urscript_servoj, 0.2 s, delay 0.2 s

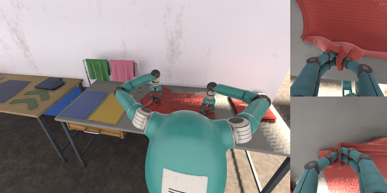R joints 96 62 -67 105 89 -89 -25, 495 -165 874, 1 0 -100, 0 100 0, 3, tips 0 -10 143, 12 11 145, -12 11 146. L joints 90 71 -48 106 -88 102 -32, 498 248 951, 3 1 -100, 6 -100 0, 1, tips 0 10 144, 12 -9 146, -12 -8 146. Torso joints 414. Base. Camera -534 40 1683, 80 23 -55, 24 -97 -6
servoj([1.6833, 1.0778, -1.1778, 1.8364, 1.5533, -1.5584, -0.4357]) # right
rq_move(249) # right
set_thumb([0.000, -0.010, 0.143]) # right
set_index([0.012, 0.011, 0.145]) # right
set_middle([-0.012, 0.011, 0.146]) # right
servoj([1.5659, 1.2396, -0.8427, 1.8415, -1.5445, 1.7850, -0.5543]) # left
rq_move(253) # left
set_thumb([0.000, 0.010, 0.144]) # left
set_index([0.012, -0.009, 0.146]) # left
set_middle([-0.012, -0.008, 0.146]) # left
set_torso([0.414])
set_base([0.000, 0.000, 0.0000])

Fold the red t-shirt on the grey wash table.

servoj([1.6786, 1.0544, -1.1847, 1.8284, 1.5387, -1.5522, -0.4232]) # right
rq_move(255) # right
set_thumb([0.000, -0.002, 0.140]) # right
set_index([0.012, 0.004, 0.143]) # right
set_middle([-0.012, 0.003, 0.143]) # right
servoj([1.4910, 1.2812, -0.8446, 1.8926, -1.5481, 1.7396, -0.5429]) # left
rq_move(255) # left
set_thumb([0.000, 0.000, 0.140]) # left
set_index([0.012, -0.002, 0.143]) # left
set_middle([-0.012, -0.001, 0.142]) # left
